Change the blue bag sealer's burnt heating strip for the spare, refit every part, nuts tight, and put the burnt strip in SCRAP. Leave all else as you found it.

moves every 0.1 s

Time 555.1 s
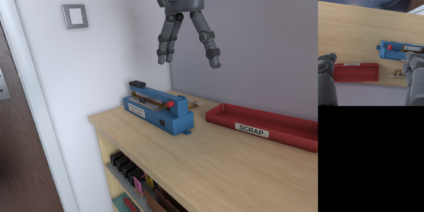C520 R515521393500600500437500577152t500408677i515590678m485590678e510417283

R499499500
hold
hold
R498498501
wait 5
R497499501
R488501504500496500500
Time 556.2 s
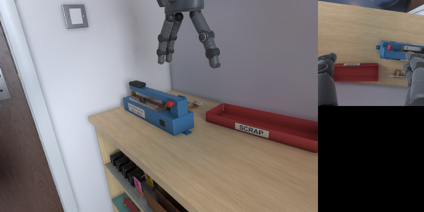C520 R514521393500600500437500577152t500408677i515590678m485590678e510417283

R477504508500491500500t500504500i500496500m500496500
R467507513500487499500t500512500i500488500m500488500
R460509515500485500500e498497516
R458510516500484500500t500510499i500490499m500490499e497498518
R460512515500485500500t500508499i500490499m500490499e499500518
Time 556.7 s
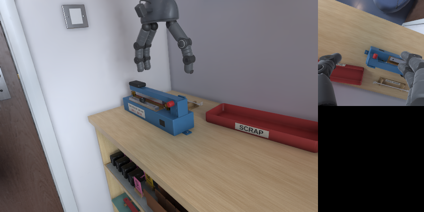C520 R497525399501600500420501560134t500421677i515577678m485577678e508415291

R470516511500489501500t500507500i500489500m500489500e504504515
R481516507501493501500t500506500i500488500m500488500e507507510
R491510503501496501500t500506500i500488500m500488500
Rt500507500i500488500m500488500
Rt500508500i500488500m500488500
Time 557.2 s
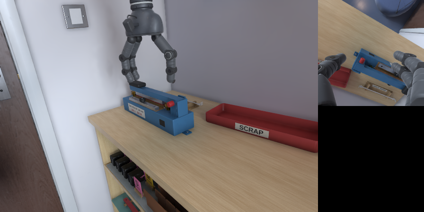C520 R488532402500600500413500549106t500431677i515560678m485560678e509416296

Rt500508500i500488500m500488500
Rt500509500i500488496m500488496
Rt500509500i500488491m500488491
Rt500510500i500487484m500487484
Rt500509500i500488486m500488486
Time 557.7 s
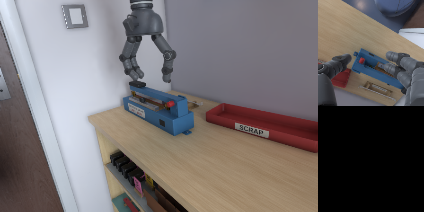C520 R488532402500600500413500549072t500445677i515539669m485539669e509417296

Rt500511494i500489491m500489491
Rt500512489i500490497m500490497
Rt500512485i500494499m500494499
Rt500512487i500495500m500495500
Rt500510492i500495500m500495500
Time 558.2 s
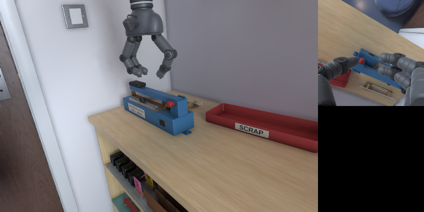C520 R488532402500600500413500549040t500464662i515526660m485526660e509417296

Rt500507497
Rt500506500i500497500m500497500
Rt500505500
R498499500t500503500
R497498501t500505498i500497499m500497499
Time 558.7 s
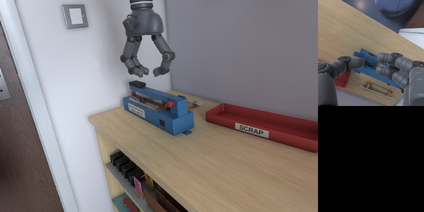C520 R488532402500600500413500549026t500473659i515522660m485522660e509417296

Rt500503500i500499500m500499500
Rt500504499i500497499m500497499
Rt500501501i500501500m500501500
hold
R501506500497500498500
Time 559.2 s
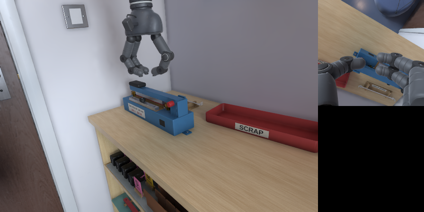C520 R488532402500600500413500549021t500477659i515521660m485521660e509417296

R505518500492500495500
R508532502487500491500e488497553
R512542502484500488500e483499570
R512543501485500489500e484505569
R508537500488500491500
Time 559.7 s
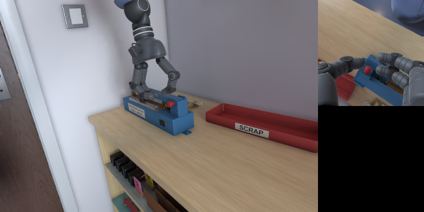C520 R494551402516596476415526546022t500477659i515521660m485521660e501416324

R505524499493500494500
R501510499
hold
hold
hold
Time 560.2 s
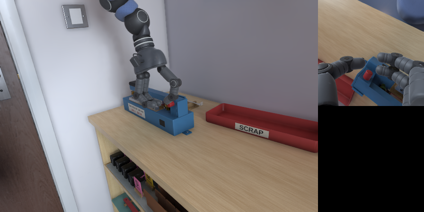C520 R495556402520594473416531545022t500477659i515521660m485521660e500419333

hold
R507505506
R514510511
R513508511
R508502508
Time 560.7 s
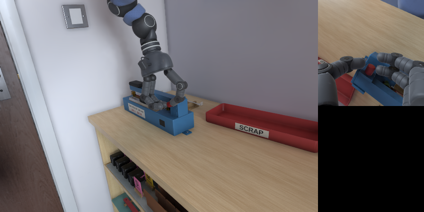C520 R500559406520594472416531545022t500477659i515521660m485521660e501422336

R503498503
R500498500
hold
Rt500504500i500496500m500496500
Rt500505500
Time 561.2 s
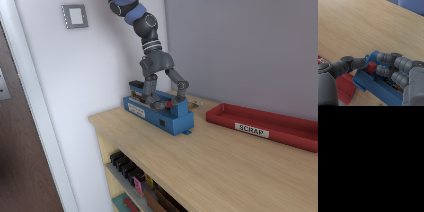C520 R501559406520594473416531545018t500479659i515520660m485520660e501422336

Ri500495500m500495500
Rt500504500i500495500m500501500
Rt500503500i500495500m500501500
Rt500503500i500495500
Rt500503500i500495500
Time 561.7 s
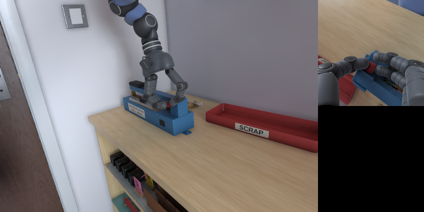C520 R501559406520594473416531545009t500484659i515513660m485520660e501422336

Rt500504500i500495500
Rt500499500i500495500
Rt500501498i500499499m500497499
Rt500507495i500496497m500492497
Rt500513492i500492494m500488494
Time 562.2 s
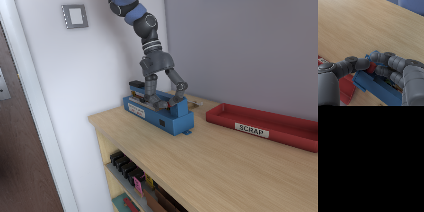C520 R501559406520594473416531545003t500487657i515507658m485519660e501422336

R498499500t500508496i500495497m500492496
R494499498t500506497i500498500m500492497
R490498494
R486498491t500508496i500499500m500490496e498497497
R483499490t500510494i500497498m500489495
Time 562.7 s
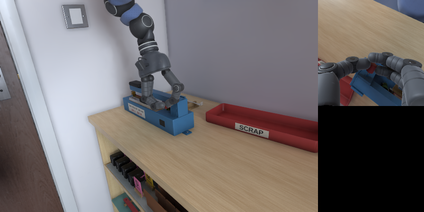C520 R497559404520594473416531545000t500488658i515503657m485519660e501421335

R481498489t500511493i500496497m500487494
R481498488t500509494i500498499m500489495
R480499488t500511493i500497498m500487494
R481499489t500513492i500496498m500486494
R488498493t500514490i500495496m500485492
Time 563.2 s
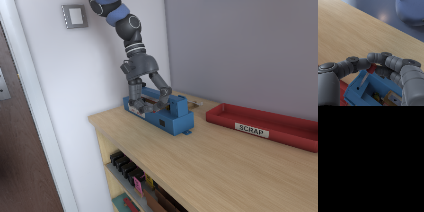C520 R488559397520594473416531545000t500489658i515501656m485519660e501420333

Ri500495497
R499499500t500510493i500498499m500487494
Rt500507495i500501500m500490496
R499497500t500505497i500502501m500492497
R499486500e494493495
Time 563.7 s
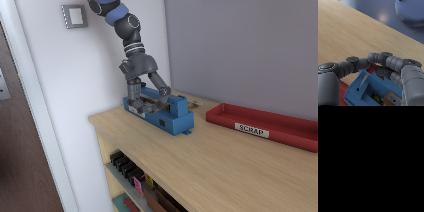C520 R488558397520594472416531545000t500488658i515503656m485519660e501420332

R500475497e493487486
R504476486504500503500e506491463
R511487474507500506500e523501441
R516506465509499508500t500506496i500499500m500491496e534515434
R517523465509499508500e539527435
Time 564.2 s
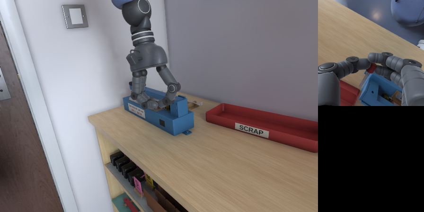C520 R494554385511598483414518547000t500488658i515503656m485519660e508418309

R516533466509500508500i500501500e538535438
R514535467509499508500i500501500e535539438
R512537469508499507500t500507495i500499499m500490495e530540445
R511539474507500506500t500509494i500497499m500488495
R507536484504500503500t500511493i500496498m500487494e527546470
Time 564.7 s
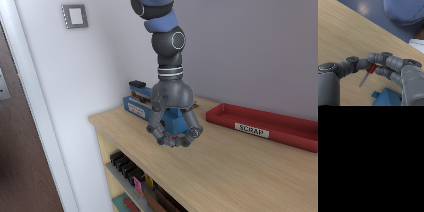C520 R502575370497600497412499548000t500488658i515502656m485519660e527438279

R502530492502500501500t500513492i500495497m500486493e526548485
R499520498t500512492e520538493
R499511500t500508495i500498499m500489496e512525497
Rt500503498i500499500m500496499e506513498
Rt500499500i500501500m500501500
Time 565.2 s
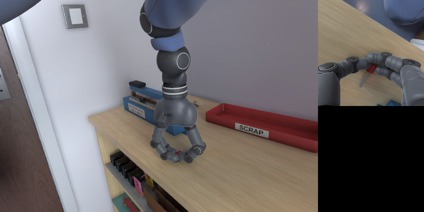C520 R502583369497600498412498548000t500488658i515501656m485519660e535454276

Rt500498500i500502500m500502500
R499499500t500497500i500504500m500503500
R499499500t500496500i500505500m500503499
Rt500488501i500516502m500509499
Rt500491500i500516503m500506500
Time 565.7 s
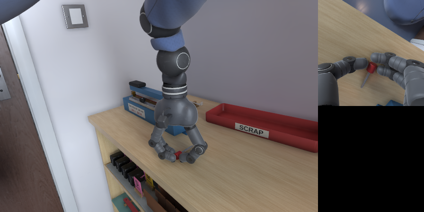C520 R502583369497600498412498548017t500479659i515512657m485526660e535454276

Ri500513503m500502500
Ri500507502m500497500
Rm500495500
Ri500502501
hold
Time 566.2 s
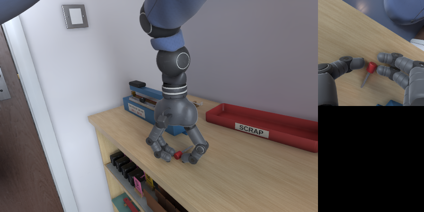C520 R502583369497600498412498547024t500476658i515522660m485523660e535454276

hold
R499490500
R499480500
R498465501500499500500
R498454504500498500500t500495500i500505500m500504500e487477491
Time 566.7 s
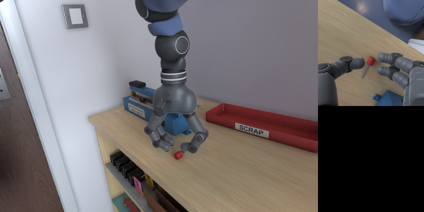C520 R502575369497600498412498547024t500476658i515522660m485523660e533451273

R496450513500495500500t500492500i500508500m500508500e485472501
R493453524500491500500e486473514
R491463537499486500500e488476531
R490474546500482499500i500502500e490480543
R489483551500480499500e491485548
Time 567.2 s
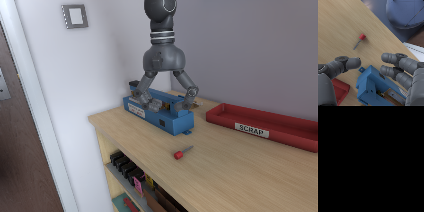C520 R499553384498600498404499527039t500468658i515530660m485530660e525436284

R488487552500479500500e491488550
R487491553501479500500e490491550
R487492553502479499500e489492549
R487494553502478499500e488495548
R487496553502478499500e486496548
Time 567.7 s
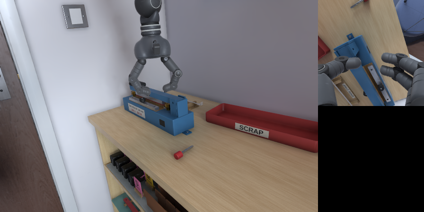C520 R490549416499600498402499483040t500468658i515530660m485531660e517429313

R488498554502479500500e484498548
R488498554502479500500
R488500552502479499500
R488503549502480499500
R491509538501485500500
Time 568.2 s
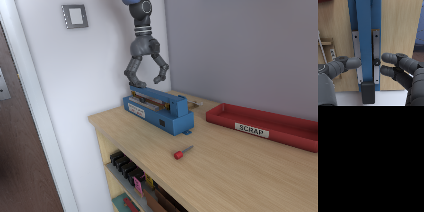C520 R483550444500600499416499446040t500468658i515530660m485531660e506429339

R494513525501490500500e493508525
R497509511
R498502503
R499499499501500500500
hold
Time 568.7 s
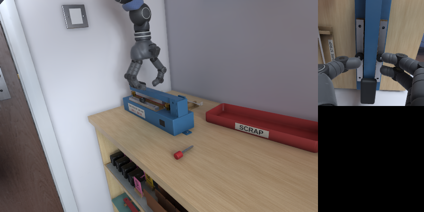C520 R482553448500600500419499441040t500468658i515530660m485531660e503430345

R499501500
R499509501
R500518500
R500517500
R499509500
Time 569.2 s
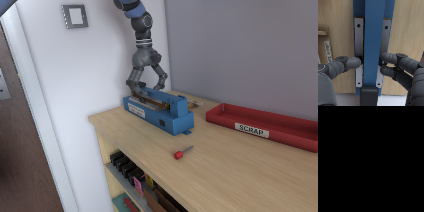C520 R483560449499600500419499441040t500468658i515530660m485531660e505434347

R498502500
hold
hold
Rt500506500i500495500m500495500
hold
R499499500i500495500m500495500
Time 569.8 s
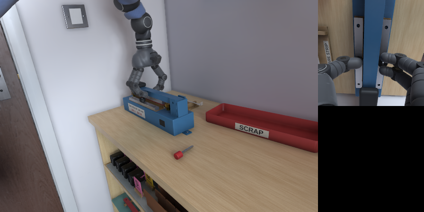C520 R482560449499600500419499441035t500471658i515528660m485529660e506435347

Rt500503500i500495500m500495500
Ri500495500m500495500
Rt500497500i500495500m500495500
Rt500498500i500499500m500500499
Rt500506497i500496497m500496497
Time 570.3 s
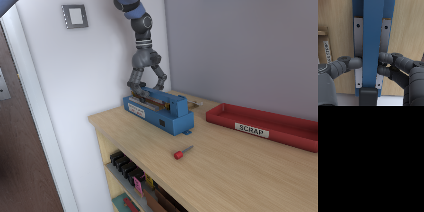C520 R482560448500600500419500441028t500472658i515522660m485522660e506435347

Rt500514494i500491495m500491495
Rt500517491i500487493m500487494
R498497501t500515493i500487494
R497494502t500516493i500485494m500486495
R497490502
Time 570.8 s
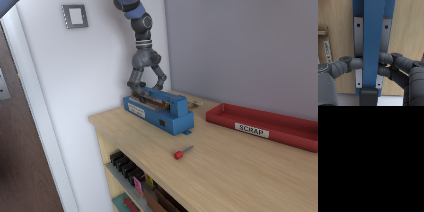C520 R482560449499600500419499441023t500476658i515521659m485521659e505434347

R497486502t500516492m500486494
R498482501
R499481501
R499485500e495493499
R499492500
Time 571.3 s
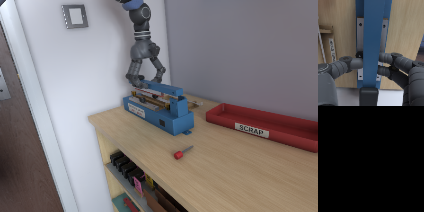C520 R482552449500600500419500441023t500476658i515521660m485521659e503430345

hold
hold
hold
R499485498
R501472494
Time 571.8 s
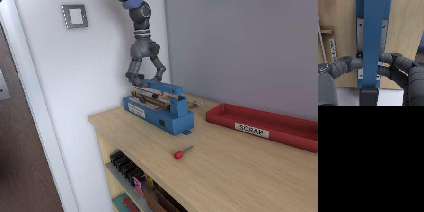C520 R482550449499600500419499441023t500476658i515521660m485521659e502429344

R507470480500498499500
R513478464500497500500e506486465
R518487455500496500500e512490456
R519495452500496500500e514496455
R519500452499496500500e514499456
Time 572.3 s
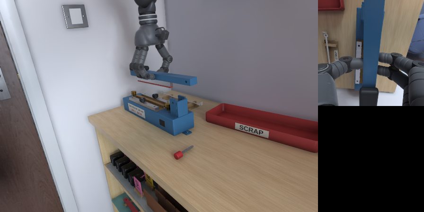C520 R491541430500600501423500437023t500476658i515521660m485521659e507422324

R519502451499496500500e514500456
R519503451499496500500e513502455
R519504451499496500500e512504455
R519504451499496500500e510505455
R519504451499496500500e509505454
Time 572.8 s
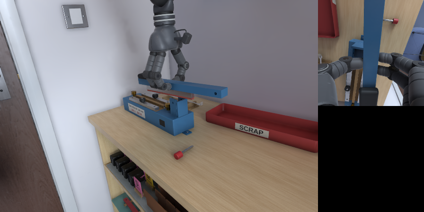C520 R503544403500600500428500431023t500476658i515521660m485521659e515423298

R519506452499496500500e508507455
R519506452499497500500
R518507452499497500500e516524452
R518508451500496499500e516528450
R520510451499496499500e509522452
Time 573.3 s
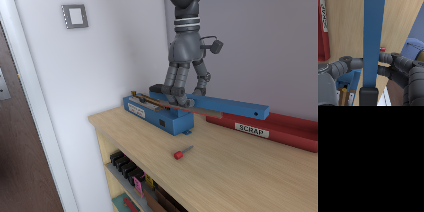C520 R515548377500600501433500426023t500476658i515521660m485521659e522432270

R519510452499496500500e503517455
R518510453499496500500e501518455
R518512453499496499500e500520456
R518517454499497499500e500523458
R517521457499497500500e500524461
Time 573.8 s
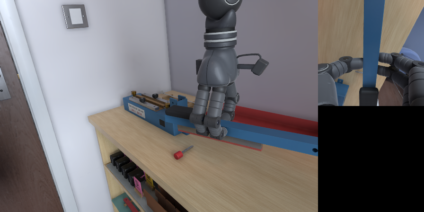C520 R527557351500600500438500421023t500476658i515521660m485521659e523443245

R513529465499497500500e503526470
R510536474499498499500e507527480
R505535486e511527490
R501529495e514530495
R499519500e511524498
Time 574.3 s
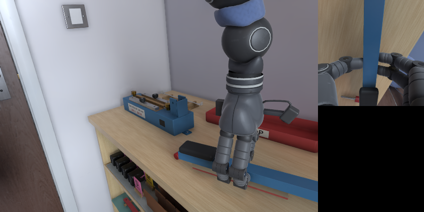C520 R533575339500600500441499419023t500476658i515521660m485521659e528457236

R498510500t500512494i500489495m500489495
R498502500t500504498i500496498m500496498
Rt500499500i500501500m500501500
Rt500498500i500502500m500502500
Rt500497500i500503500m500503500
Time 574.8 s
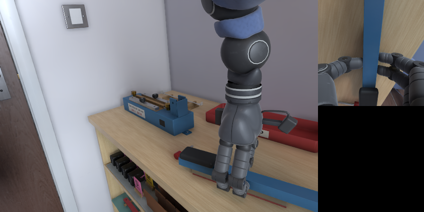C520 R533578339500600499441500419026t500473658i515523660m485523660e529460236

Rt500496500i500504500m500504500
Rt500493501i500508500m500507500
Rt500496500
Rt500498500i500504500
hold
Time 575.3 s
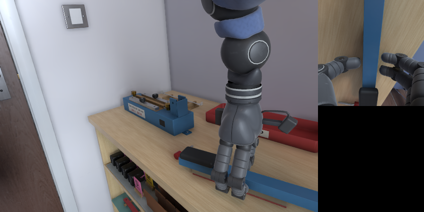C520 R533578339500600499441500419040t500468658i515530660m485530660e529460236

hold
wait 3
R499489500
R499477501
R497465504500501500500e493488496
R496458509500504500500t500507500i500495499m500496500e491480502
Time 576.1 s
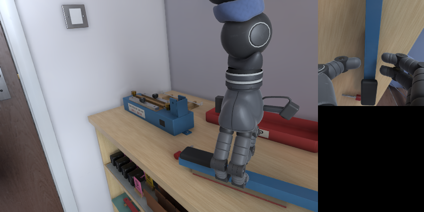C520 R533569339500600500440500420040t500468658i515530660m485530660e527457235

R492460521500512500500m500495500
R487468535500520500500t500506500i500495500
R485478544499525500500t500499500i500500501m500501500
R483485547500526500500t500502498i500497499m500498499e505482544
R482489548500527500500t500500501i500498500m500498500e505485544
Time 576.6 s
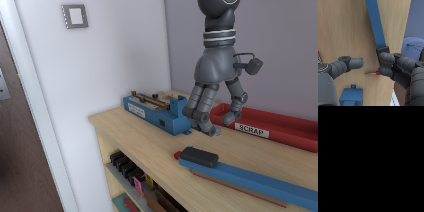C520 R526554358500600499415500447030t500473658i515526660m485527660e526444252

R482490547500528500500t500503499i500495498m500496499e505489544
R482493548501528500500t500509496i500491497m500491497e505493544
R482494549501528500500t500502499i500498500m500499500e505495544
R482495548501528500500t500498502i500503502m500501502e504497545
R482496548501528500500i500505502e503499545
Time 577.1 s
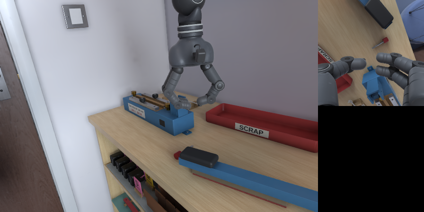C520 R515551384500600499400500498021t500478657i515521659m485522659e527438279

R482496548501528500500m500502501e502501545
R482496549501528500500e500502546
R482497548501528500500e499504546
R482497548501528500500e498505546
R482498548501528500500e491497547
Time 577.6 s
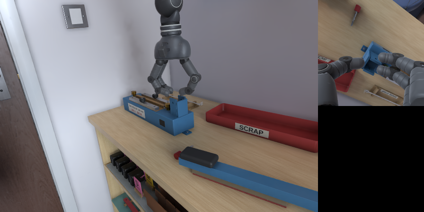C520 R505550410500600499413500549026t500475659i515524660m485523660e524438306

R482499549501528500500e485492547
R481499548501528499500e487499546
R481500548501528499500e491508545
R483502548501528500500e492513546
R483503548501528500500e492515546
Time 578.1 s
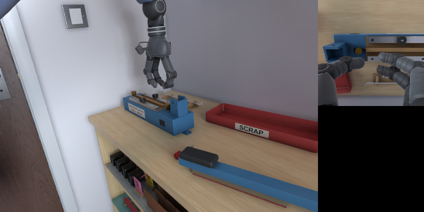C520 R494550437500600499451501587026t500475659i515524660m485523660e516438333

R483508546501527500500e486509545
R484512541501524499500e482504541
R488518527501516499500e491510529
R494521513501508500500e501515516
R499514504501503500500e504512506
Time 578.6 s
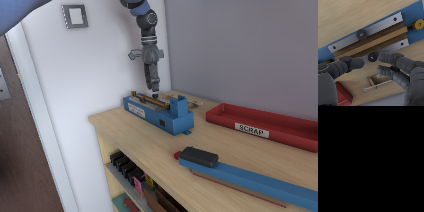C520 R487559455500600499485501599026t500475659i515524660m485524660e509442351

hold
hold
R498498500
R498500500
R499507500
